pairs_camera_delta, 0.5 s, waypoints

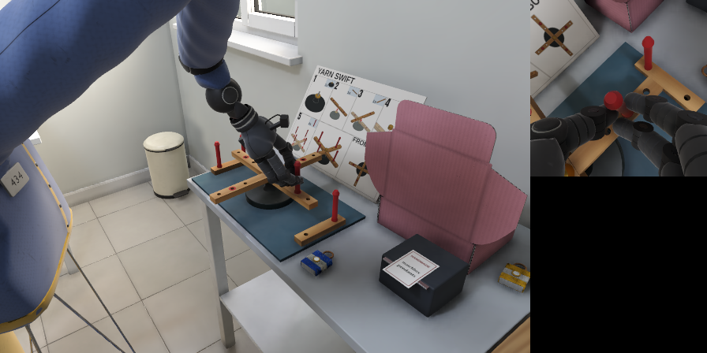R 67 -4 974, 59 64 49, -19 70 -69, 0, tips 0 -12 176, 15 15 178, -15 4 176. Base. Camera 617, -4 -86 -50

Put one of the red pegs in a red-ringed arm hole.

position x=+0 y=+0 z=+0 grip=+22 thumb thumb_x=+0 thumb_y=-15 thumb_z=+0 index index_x=+0 index_y=+13 index_z=+0 middle middle_x=+0 middle_y=+18 middle_z=+2 | base forward=+0 left=+0 turn_left=+0.0
